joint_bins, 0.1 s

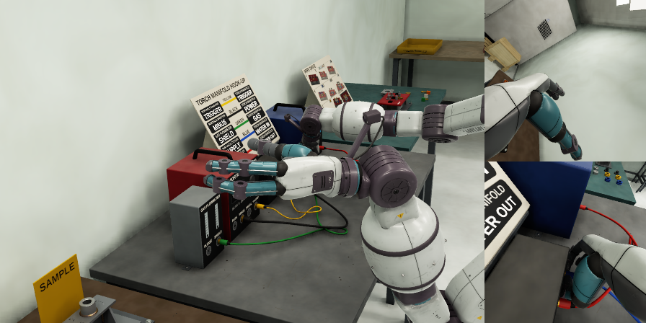R joints 46 59 -22 61 41 -78 110, 675 -819 36, 40 18 -90, -38 -86 -34, 0, tips 21 42 132, 30 70 135, 9 55 79. L joints 45 -3 20 133 -2 -66 80, 690 377 549, 95 -31 10, -31 -95 -2, 119, tips 21 14 152, 30 -130 154, 6 -130 154. Torso joints 536. Base. Camera 530 1242 881, 16 -92 -36, -99 -16 -4

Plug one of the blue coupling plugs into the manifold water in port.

129 127 128 126 127 128 127 0 128 128 128 128 128 128 128 128 128 128 128 128 128 128 128 128 255 128 128 128 128 128 128 128 128 128 128 128 128 128
